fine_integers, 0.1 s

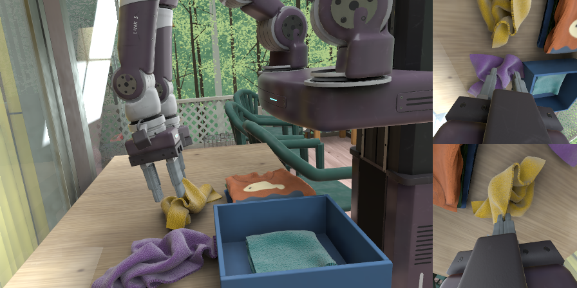R 364 -86 84, -12 6 -99, 83 55 -6, 4. L 374 91 117, -18 3 -98, -96 21 18, 36. Base. Camera 307 716 373, -5 -96 -26, -99 8 -8
36369,-8598,8353,-14311,-26485,29,423,37378,9109,11699,18963,-23415,-1989,3593,0,0,0

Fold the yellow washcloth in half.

36062,-9140,8347,-15139,-25755,-602,0,37442,7141,10439,18567,-23391,-1961,3593,2,24,0
